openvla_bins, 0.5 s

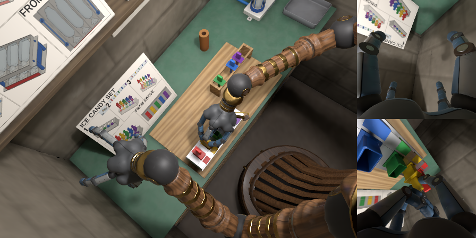R 119 85 1064, -32 71 63, -53 41 -74, 0, tips 0 35 114, 20 1 181, -1 -8 138, -20 0 181. L -208 124 818, -59 5 80, 48 83 30, 195, tips 0 110 179, 110 0 179, 0 -110 179, -110 0 179. Base. Camera 1211, -11 -31 -94

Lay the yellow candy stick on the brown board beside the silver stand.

130 133 142 129 128 128 0 128 128 128 133 123 129 128 128 128 122 127 129 128 128 128 128 128 128 255 128 128 128 128 128 128 128 128 128 128 128 128 128 128 128
